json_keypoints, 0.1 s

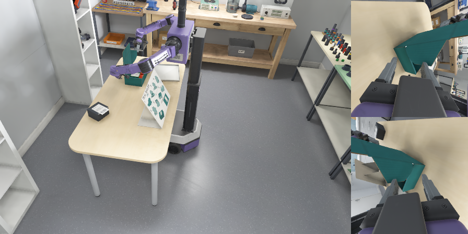R 505 -179 166, -3 79 -62, 53 -51 -68, 65. L 486 232 167, 3 -79 -61, -48 -55 68, 66. Base. Camera -244 1954 1315, 11 -74 -66, -98 -19 6
{"right": {"points": [508.8, -273.6, 240.3, 482.2, -157.5, 195.2, 527.3, -201.0, 137.3]}, "left": {"points": [482.7, 326.8, 240.2, 465.6, 208.3, 196.1, 507.1, 255.7, 137.2]}, "base": [0.0, 0.0, 0.000]}

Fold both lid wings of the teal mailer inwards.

{"right": {"points": [496.1, -246.1, 244.2, 458.0, -136.5, 191.5, 526.6, -166.2, 149.7]}, "left": {"points": [472.7, 297.0, 244.5, 444.0, 184.5, 191.6, 510.3, 220.7, 149.4]}, "base": [0.0, 0.0, 0.001]}
